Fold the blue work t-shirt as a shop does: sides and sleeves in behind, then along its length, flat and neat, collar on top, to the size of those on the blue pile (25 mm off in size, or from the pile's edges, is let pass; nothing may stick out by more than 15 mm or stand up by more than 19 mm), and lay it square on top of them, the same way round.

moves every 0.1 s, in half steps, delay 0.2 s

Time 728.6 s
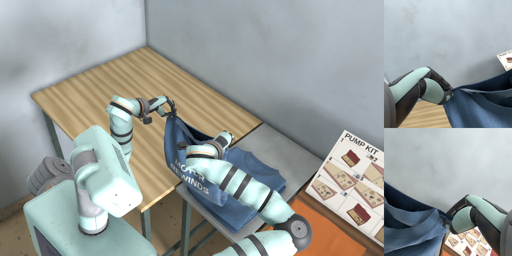C544 R536698431515587547567456560001t510536602i514549604m503550605e567686354 L496698465559580508456541420000t510462602i514452605m503451604e441745448

B497485482
hold
hold
hold
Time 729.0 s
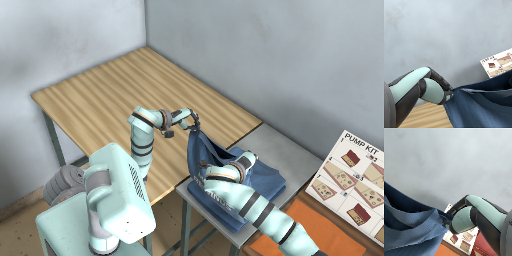C544 R548698415519587546571456554001t510536602i514549604m503550605e574686332 L512698453560580503450541424000t510462602i514452605m503451604e459745438

hold
hold
hold
hold
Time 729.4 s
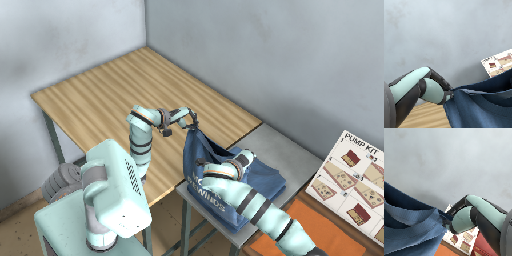C544 R547698416519587545571456555001t510536602i514549604m503550605e574687332 L511698454560580503450541424000t510462602i514452605m503451604e459745438

hold
hold
hold
hold
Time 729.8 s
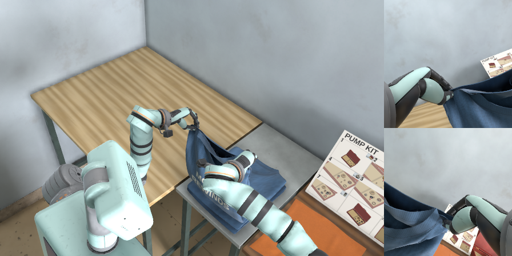C544 R547698416519587546571456555001t510536602i514549604m503550605e574687332 L511698454560580503450541424000t510462602i514452605m503451604e459745438

hold
hold
hold
hold
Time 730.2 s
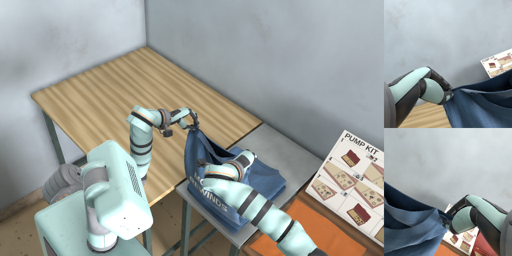C544 R547698416519587546571456555001t510536602i514549604m503550605e574687332 L511698454560580503450541424000t510462602i514452605m503451604e459745438

hold
hold
hold
hold
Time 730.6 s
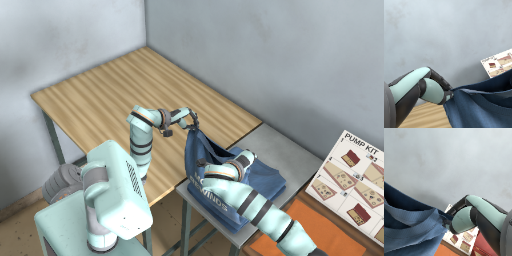C544 R547698416519587546571456555001t510536602i514549604m503550605e574687332 L511698454560580503450541424000t510462602i514452605m503451604e459745438

hold
hold
Le492498507
R495496496 L495496496e486496515
R494496495499500502500 L494496495499502502500e485494517
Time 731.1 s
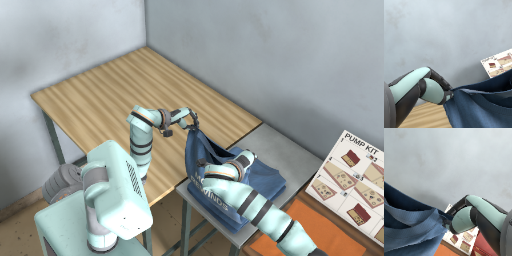C544 R547698416519587546571456555001t510536602i514549604m503550605e574686332 L511698454560580503450541424000t510462602i514452605m503451604e458744439

R492498494496500503500 L491496496496502503500e484490519
R490498493496498505500 L489496495496502503500e480488522
R488498492496498505500 L490498493496504505500e477488524
R488498492495498506500 L488498492496504505500e473486527
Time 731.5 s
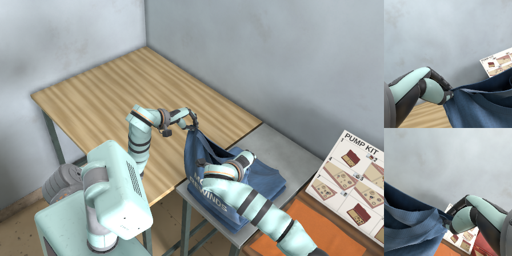C544 R546699415517588544572458556001t510536602i514549604m503550605e574686332 L510698453559581502449539424000t510462602i514452605m503451604e454743443

R487498491495498506500 L487498491495504506500e471484528
R485500490495498506500 L487500491495506506500e469484527
R485504490492498507500 L487502491493506505500e467484526
R486506488492498507500 L485506490492506507500e466484523
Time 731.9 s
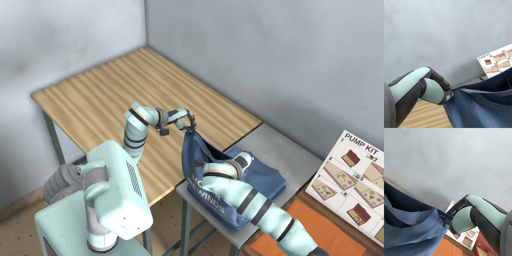C544 R544699414513590541573464558001t510536602i514549604m503550605e574684332 L508699452555583497445534424000t510462602i514452605m503451604e447739450

R485504490494498508500 L484506492492506507500e467484522
R487504491493498510500 L487506491492506507500e469486518
R487508491491498509500 L487508491494506508500e471488514
R487512491492498507500 L487510491494506508500e471492510
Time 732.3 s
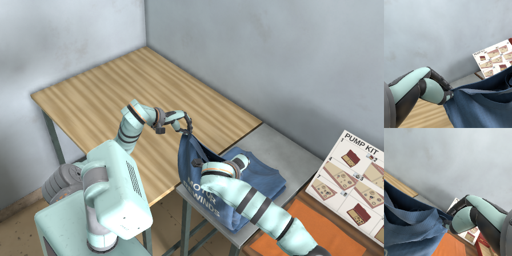C544 R541701412507593537573470561001t510536602i514549604m503550605e574683332 L505701450551585491440527425000t510462602i514452605m503451604e441736454

R487516491495498506500 L488514492493504505500e472498506
R488518492495498506500 L488518492493504505500e477506502
R490520493495498506500 L490520493495504506500e478508500
R492520494495498506500 L492520494496504505500e479508498
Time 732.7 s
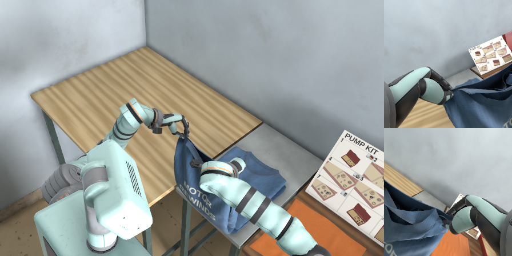C544 R538705410500595531574479564001t510536602i514548604m503550605e574684332 L502705448546587484436519426000t510462602i514452605m503451604e432734457

R492518494496500505500 L492518494496504505500e481510497
R494514495496500503500 L492514494e488510496
R495512496496498503500 L493510496498502504500e494510495
R498508495 L497508496e498508495
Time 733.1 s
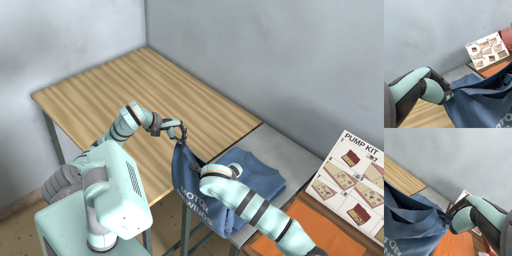C544 R536709410497596527574484565001t510536602i514548604m503550605e574686333 L500709447542588479433515427000t510462602i514452605m503451604e428736457

R498502495 L499504497
hold
hold
hold
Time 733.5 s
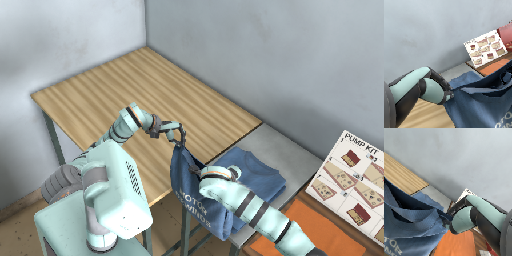C544 R535712409495596526574486566001t510536602i514548604m503550605e574687333 L499712447540589478433513427000t510462602i514452605m503451604e427737456

hold
R499498497
hold
L500496496
hold
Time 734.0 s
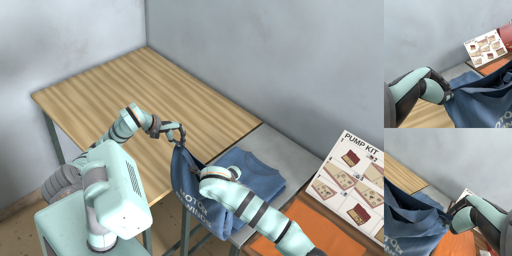C544 R535712409495596526574486566001t510536602i514548604m503550605e574687333 L499712447540589478433513427000t510462602i514452605m503451604e427737456

hold
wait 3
L499498497
R499500497 L499500497
R499502497499500502500 L498502499
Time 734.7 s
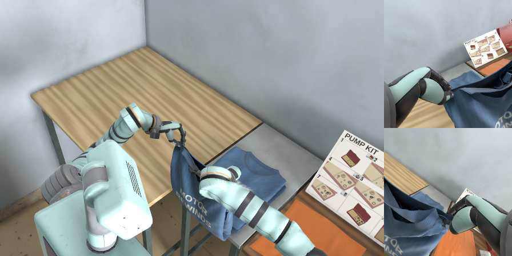C544 R535712409495596526574486566001t510536602i514548604m503550605e574687333 L500712447540589478433513427000t510462602i514452605m503451604e427737456

R498504499 L498504499
R498508499 L498508499499500502500
R499510497 L498510499
R497512496 L498512499
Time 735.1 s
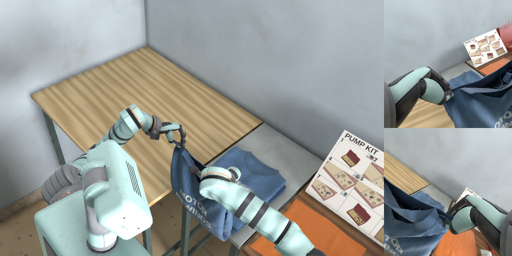C544 R535713409494597525574487566001t510536602i514548604m503550605e574688333 L499714447540589478432513427000t510462602i514452605m503451604e427739455

R498512499499500502500 L499512497499502502500
R500512500 L498512499
R500512500499500502500 L500510500e507520486
R501508503 L504508502499500502500e511516487
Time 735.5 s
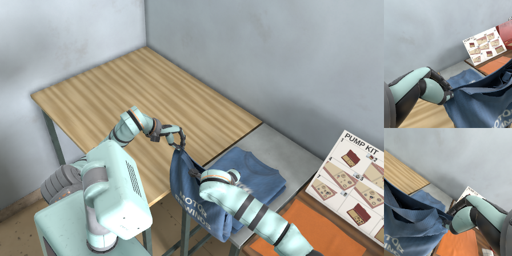C544 R535717410494597525574488566001t510536602i514548604m503550605e574690333 L499717447539589477432511428000t510462602i514452605m503451604e426741453

R506506505 L506506505e511510492
R513504511499500502500 L510504512499498502500e514508494
R517502515 L517502515
R519500516499502502500 L519500516499498502500
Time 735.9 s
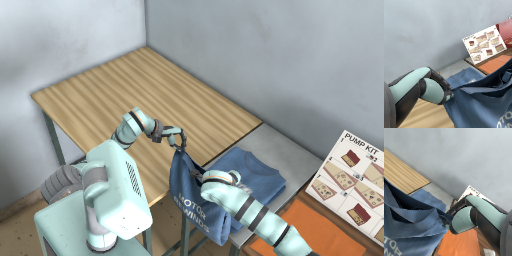C544 R537719411493597524574489566001t510536602i514548604m503550605e574693333 L501720449538589476432510428000t510462602i514452605m503451604e428744451

R521498517497502501500 L520498519497498501500
R520496519497502501500 L520496519497498501500
R518496518498500504500 L519496516498498504500
R519498516498500504500 L519496516498498504500e525494499
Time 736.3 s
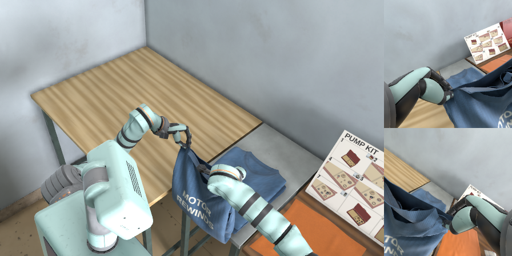C544 R541720415492597522575491566001t510536602i514548604m503550605e574695334 L505720454537589475432508427000t510462602i514452605m503451604e431745450

R521498517498502504500 L521496517498498504500e529496496
R522496518498502504500 L521496517498498504500
R521496517496500503500 L521496517496498503500
R518496518496500503500 L518496518496498503500
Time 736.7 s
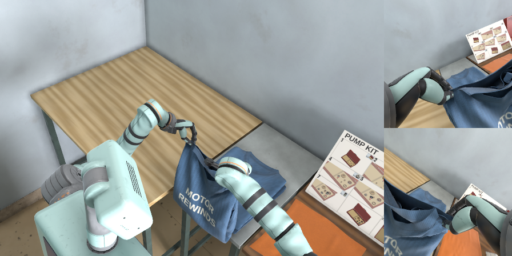C544 R546720420488597520576496565001t510536602i514548604m503550605e574697335 L510720458534590473433503426000t510462602i514452605m503451604e437742451

R518496518 L516496517498498504500
R519498516499502502500 L517498515498498504500
R518500513498502504500e494514513 L518500513498498504500e525496494
R518502513496502503500 L518502513498498504500
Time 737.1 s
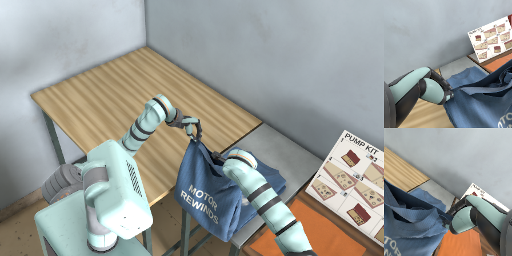C544 R550720424487598518576498565001t510536602i514548604m503550605e573697337 L514720462532590471434500425000t510462602i514452605m503451604e440740451

R518504513 L518502513498496504500
R515504514499502502500 L515502514
R512504512499502502500 L512504512499498502500
R513504511497500501500 L513504511498498504500
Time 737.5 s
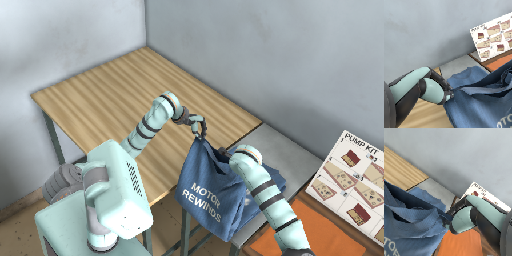C544 R555722429484598515577502564001t510536602i514548604m503550605e571699340 L519722467530591470436496423000t510462602i514452605m503451604e445739451

R513504509497500501500 L512504508498498504500
R512504508499502502500 L510504507499498502500
R510504507499502502500 L510502507499498502500
R506502505 L508502506499498502500
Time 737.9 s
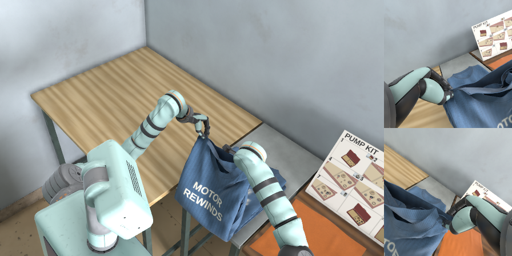C544 R558723431483598513577504564001t510536602i514548604m503550605e571700341 L521724469528591469437493423000t510462602i514452605m503451604e447738451

R506502505499500502500 L506502505
R505500504 L505500503
R504500502 L504498502500498500500
L502498501
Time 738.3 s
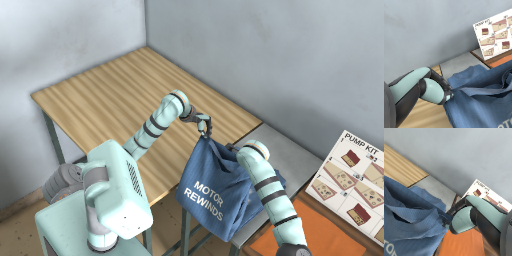C544 R560725433482598512577506563001t510536602i514548604m503550605e570701343 L524725471527591469438492422000t510462602i514452605m503451604e448737450

R501498498 L501498498499500502500
hold
hold
hold
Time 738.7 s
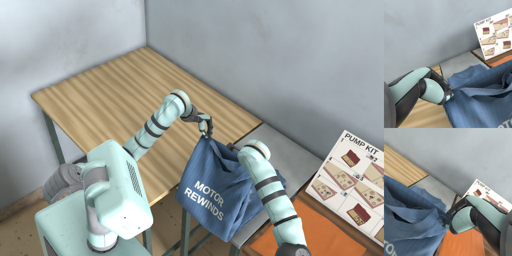C544 R560725433482598513577506563001t510536602i514548604m503550605e570701343 L524725471527591468438491422000t510462602i514452605m503451604e449737450

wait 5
R498496499 L498496499
R500496500 L500496500e510502494
R504498502497500501500 L504496502
R505498503 L505498503499500502500
R507498504498500504500 L506498505
R510498507 L508498506497500501500
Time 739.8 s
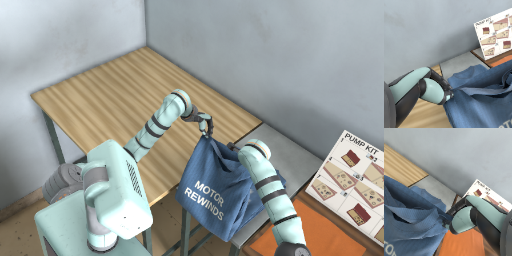C544 R561725434482598512577507563001t510536602i514548604m503550605e569701344 L525725472527591468438491422000t510462602i514452605m503451604e450737450

R512500508498500504500 L509498509496500503500
R512500508496500503500 L511498510496500503500
R513500511496500503500 L513500511496500503500
R514502512496500503500 L514500512498500504500
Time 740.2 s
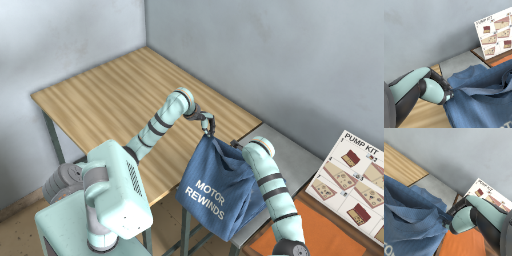C544 R563726436478597509577511563001t510536602i514548604m503550605e568701346 L527726474525591466438488422000t510462602i514452605m503451604e453734450

R516502512496500505500 L514502512497500505500
R516502512496502505500 L514502512496500505500
R514502512496502503500t506521490 L514502512496500505500
R514504512497500505500 L514504512496500505500
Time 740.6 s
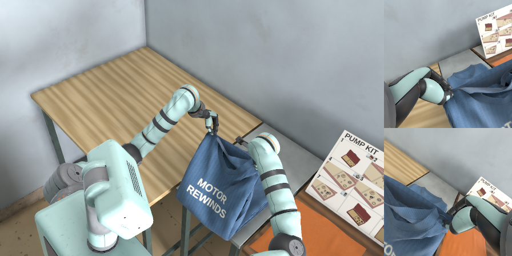C544 R567727439475597506576516563001t510536602i514548604m503550605e565700350 L531727477521590463438483423000t510462602i514452605m503451604e456731450

R514504512497500505500i503485494 L514504512496500505500
R513504511496500503500 L513504509498500504500
R513506509496500503500 L512506508498500504500
R512506508496500505500i499484493m501492496 L511504510496500503500
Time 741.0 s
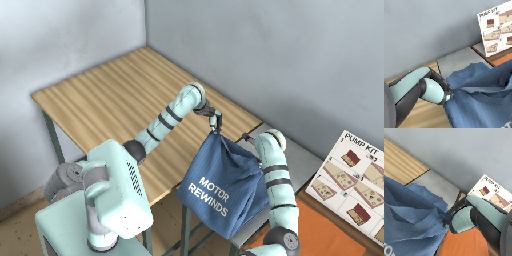C544 R570729442472596503576520562001t510536603i515548604m503550605e563700353 L534729480518590459439478424000t510462602i514452605m503451604e458727451

R510504507 L509504509496498503500
R508504506499500502500 L508502506498498504500
R505502503499500502500t506522489 L505500503498500504500
R504500500497500501500 L504502502
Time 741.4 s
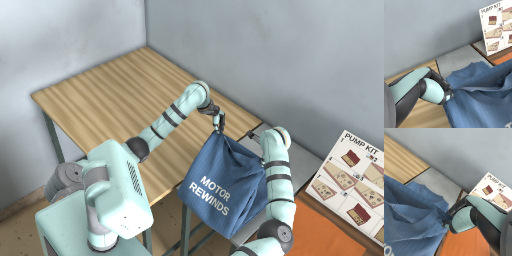C544 R573731445469595500575525561001t510535603i513548604m504549604e559699358 L537731483516589457440474424000t510462602i514452605m503451604e462723451

R503500499 L502500501
R501498498 L501496498500500500500
hold
L499496497
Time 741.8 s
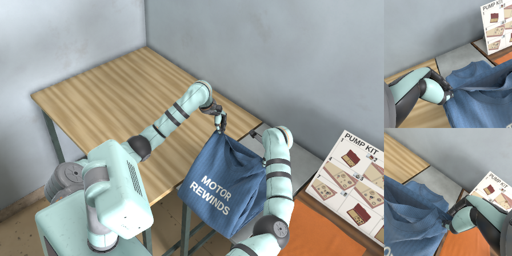C544 R574732446468595498575527561001t510535603i514548604m504549604e558698359 L538732484514589456440472425000t510462602i514452605m503451604e462722450

hold
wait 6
R498496495499500502500
L497496496
R496496494 L496496494 B501500500
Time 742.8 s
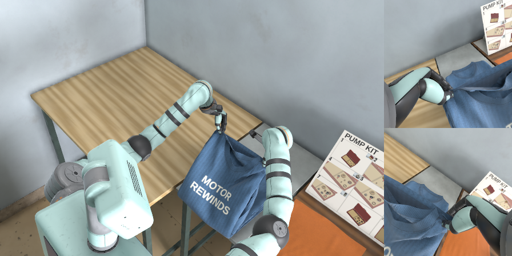C544 R574732446467595498575527561001t510535603i514548604m504549604e558698360 L538732484514589456440472425000t510462602i514452605m503451604e463722450

R493496492 L493496492 B503500500
R492498489 L491496491 B505500500
R492498489 L491496491 B506500500
R490498488 L488498488 B507499500
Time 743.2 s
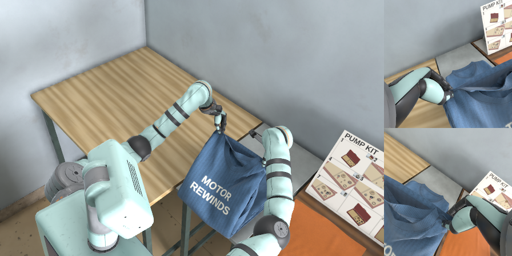C544 R574732446467594498575527561001t510535603i514548604m504549604e558698359 L538732484514589456440472425000t510462602i514452605m503451604e463723451

R486496484 L485496486 B509499500
R483496480 L484494483 B510500500
R482496482 L482496482 B511500499
R479498483 L480498481 B512500499
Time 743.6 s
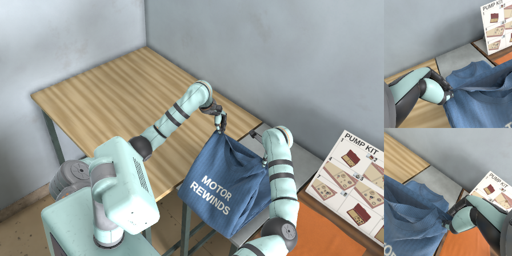C544 R574732446468595498575527561001t510535603i514548604m504549604e563700359 L538732484514589456440473425000t510462602i514452605m503451604e463725453

R479498479500500500500 L478498480 B513500500
R477496478 L477496478e491516496 B514499500
R477496478 L477496478e491516496 B514499500
R478496476 L477496475e487514498 B515500500
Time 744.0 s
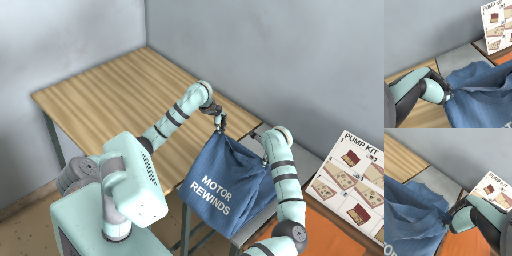C544 R574732445468595499575526561001t510535603i514548604m504549604e572702358 L538732484514589456440473425000t510462602i514452605m503451604e465731457

R474496476 L474496476499500502500e484514501 B516500500
R474496476 L473496478 B516499500
R474498476 L473498478 B516499500
R475496474 L474494476 B516500500
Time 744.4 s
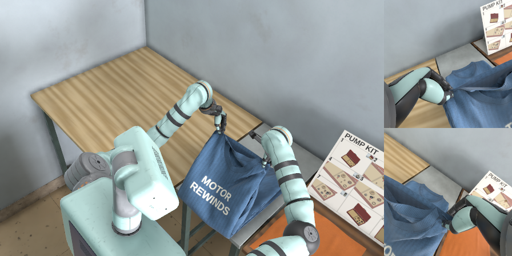C544 R574732445468595499575526561001t510535603i514548604m504549604e580702359 L537732484514589456440472425000t510462602i514452605m503451604e465734462

R476496477 L477496475 B516500500
R474496476 L474496476 B516499500
R476496477 L475496479 B515499500
R477496478 L477494478e483508503 B515500499
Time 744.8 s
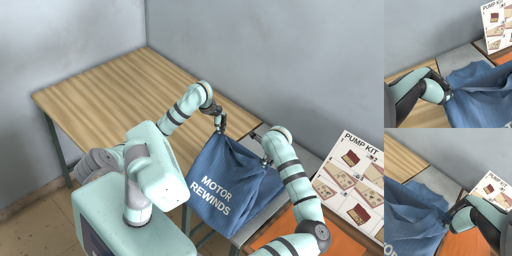C544 R573732445468595499575526561001t510535603i514548604m504549604e588702360 L537732483514589456441472425000t510462602i514452605m503451604e465736468

R477496478 L476496477 B515500499
R478496480 L478496480 B514500500
R480496481 L479496483 B512500500
R482496482 L479496483 B511499500
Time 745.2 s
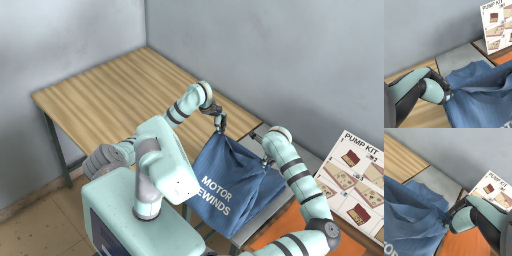C544 R574732445468595499575527560001t510535603i514548604m504549604e593702361 L538732483514589456440472425000t510462602i514452605m503451604e465738472

R482494482 L482494482 B510499500
R486496484 L486496484 B509500500
R488498488 L488496488 B508500500
R489496490 L489496490 B507500500
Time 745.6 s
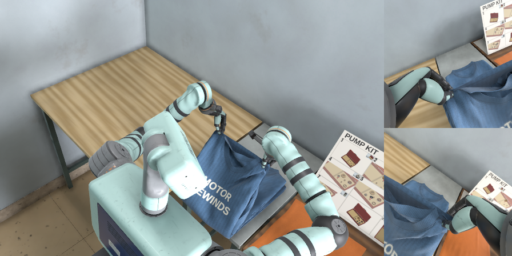C544 R573732445468595499575527561001t510535603i514548604m504549604e598701363 L537732483514589456440472425000t510462602i514452605m503451604e464737477

R491496491 L491496491e500506496 B506500500
R493496492 L493496492e503506495 B504500500
Le501502498
hold
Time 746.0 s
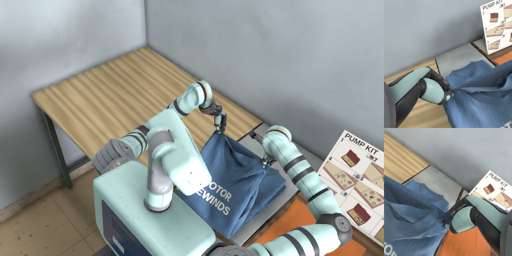C544 R574732445467595498575527560001t510535603i514548604m504549604e601700364 L538732483514589456440472425000t510462602i514452605m503451604e464738480

R497496496 L497496496
hold
hold
hold
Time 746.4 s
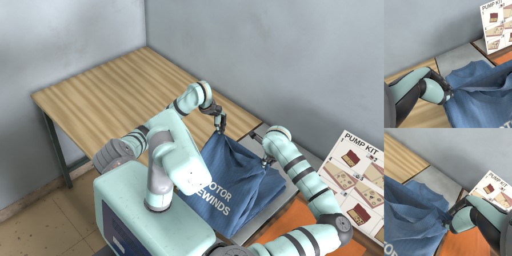C544 R573732445467595498575527560001t510535603i514548604m504549604e601700364 L537732483514589456440472425000t510462602i514452605m503451604e464738480

hold
hold
hold
hold
hold
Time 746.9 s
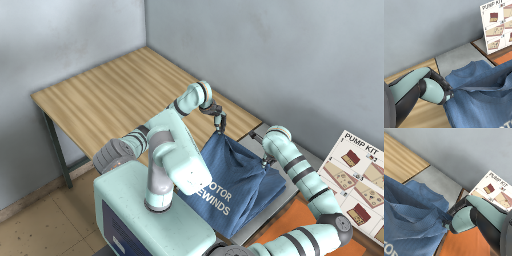C544 R573732445467595498575527560001t510535603i514548604m504549604e601700364 L537732483514589456440472425000t510462602i514452605m503451604e464738480

hold
R501496498499500502500 L501496498e497492505
R502494501 L503494499499500502500e495484511
R502492501498500504500 L502492501496500503500e499482511
R504492502496500503500 L503490504496500505500
R505492503496498505500 L505492503496502505500
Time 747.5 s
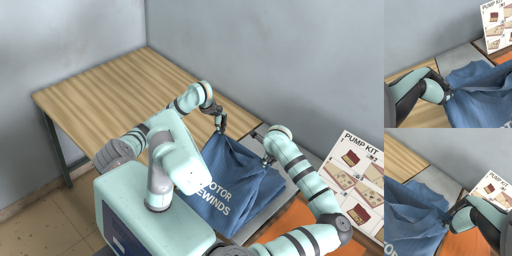C544 R574731445466594498575528560001t510535603i514548604m504549604e600700365 L538731483513588455441471425000t510462602i514452605m503451604e462735482

R506492505497498505500 L506492505494502504500
R508492506497500505500 L506490505494500504500
R510492507495500506500 L508492506496500505500
R510492507495498506500 L510492507495502506500
